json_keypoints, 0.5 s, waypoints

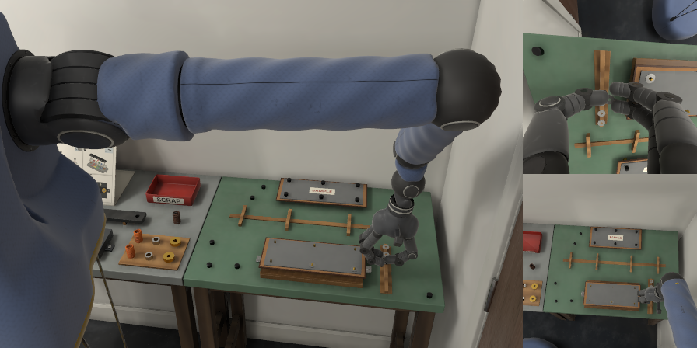R 374 -803 871, 3 12 -99, 14 98 12, 1, tips 0 -13 158, 15 8 159, -15 13 160. Base. Camera -705 -554 1909, 82 5 -57, 4 -100 -3
{"arm": {"points": [370.7, -817.1, 989.9, 372.7, -813.6, 869.5, 375.7, -792.6, 872.0], "thumb": [0.0, -13.2, 158.0], "index": [15.2, 8.4, 159.1], "middle": [-15.2, 12.9, 159.6]}, "base": [0.0, 0.0, 0.000]}

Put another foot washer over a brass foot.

{"arm": {"points": [377.0, -709.1, 1005.3, 377.8, -708.2, 884.9, 380.6, -688.4, 886.8], "thumb": [0.0, -11.7, 157.6], "index": [15.2, 8.1, 158.9], "middle": [-15.2, 9.9, 158.6]}}
